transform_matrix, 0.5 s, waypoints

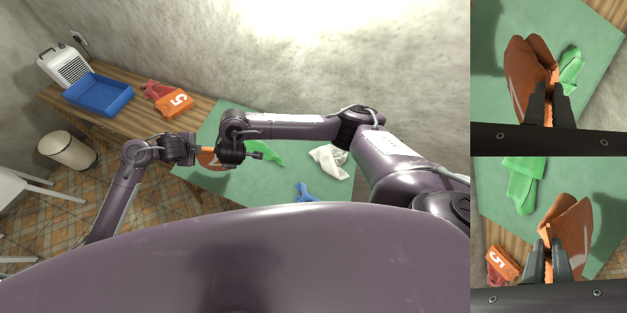R 452 -47 281, 51 -3 -86, -84 20 -50, 7. L 480 76 281, 47 -20 -86, 84 -19 50, 7. Base. Head -10 62. Camera 118 -13 868, 46 -8 -88, -17 -99 0
right matrix: -0.186 -0.841 0.508 0.452 -0.979 0.201 -0.026 -0.047 -0.081 -0.502 -0.861 0.281; gripper: 0.007
left matrix: 0.267 0.843 0.467 0.480 0.961 -0.194 -0.199 0.076 -0.077 0.501 -0.862 0.281; gripper: 0.007
base: 0.000 0.000 0.000
head: -0.173 1.081

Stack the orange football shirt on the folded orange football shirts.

right matrix: -0.187 -0.841 0.508 0.452 -0.979 0.202 -0.027 -0.047 -0.079 -0.502 -0.861 0.281; gripper: 0.008
left matrix: 0.269 0.843 0.466 0.481 0.960 -0.196 -0.200 0.077 -0.077 0.501 -0.862 0.281; gripper: 0.006
base: 0.023 0.092 -0.104
head: -0.171 1.081
